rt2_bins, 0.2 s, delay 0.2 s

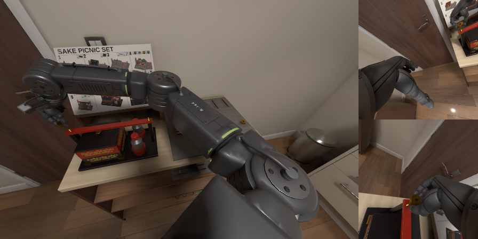R 637 52 1026, 0 0 -100, 86 51 0, 23, tips 13 20 104, 21 55 106, 6 56 105, -9 36 47, -18 35 43. L 429 343 1162, 0 0 -100, -100 0 0, 81, tips 13 10 103, 18 -89 104, 3 -90 105, -11 -90 102, -24 -88 86. Base. Head -42 43. Camera 115 -54 1331, 54 -50 -68, -67 -74 0

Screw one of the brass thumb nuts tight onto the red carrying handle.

0 128 128 128 128 128 128 231 128 128 128 128 128 128 128 128 128 128 128 128 128 128 128 128 128 128 128 128 128 0 128 128 128 128 128 128 128 128 128 128 128 128 128 128 128 128 128 128 128 128
